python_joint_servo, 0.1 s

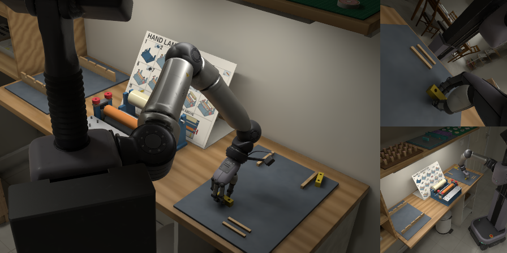R joints 118 25 -51 103 -140 69 -26, 210 -405 884, 0 0 -100, -43 90 0, 15, tips 13 25 105, 20 52 106, 5 53 106, -8 34 55. Torso joints 815. Base. Camera -731 27 1779, 80 -27 -54, -31 -95 2
arm.servo_j([2.060, 0.445, -0.885, 1.802, -2.448, 1.197, -0.457])
arm.gripper.move(0.015)
arm.move_thumb(0.013, 0.025, 0.105)
arm.move_index(0.020, 0.052, 0.106)
arm.move_middle(0.005, 0.053, 0.106)
arm.move_ring(-0.008, 0.034, 0.055)
torso.move(0.815)
base.move(0.000, 0.000, 0.000)

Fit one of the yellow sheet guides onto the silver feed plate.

arm.gripper.move(0.000)
arm.move_thumb(0.012, 0.025, 0.105)
arm.move_index(0.020, 0.049, 0.106)
arm.move_middle(0.005, 0.047, 0.106)
arm.move_ring(-0.008, 0.034, 0.056)
